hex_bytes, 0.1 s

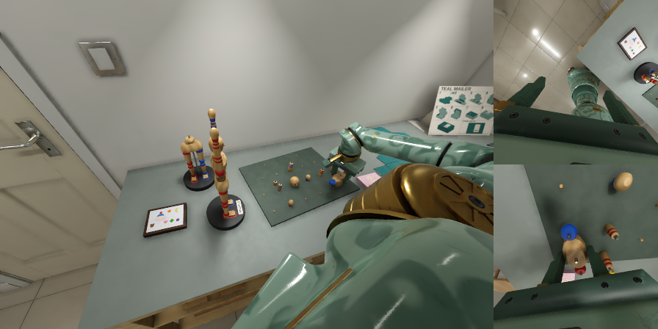R 377 493 469, 19 97 12, -54 0 84, 42. L -383 170 10, 0 100 0, 70 0 72, 110. Base. Head -46 42. Camera 551, 0 67 74, 100 0 0

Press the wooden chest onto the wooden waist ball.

7F38037C07F47DF7FFB58800800800800800800000800800800800800
